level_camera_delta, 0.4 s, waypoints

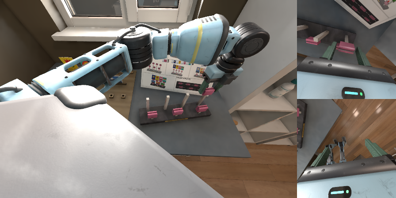R 362 194 -49, 0 100 1, 78 1 -62, 110. L 270 335 295, 0 100 0, 99 0 16, 60. Base. Head 38 54. Camera 481, 0 81 59, 100 0 0

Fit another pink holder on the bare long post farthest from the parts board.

R500500500 L481462506499504500500 B500500500
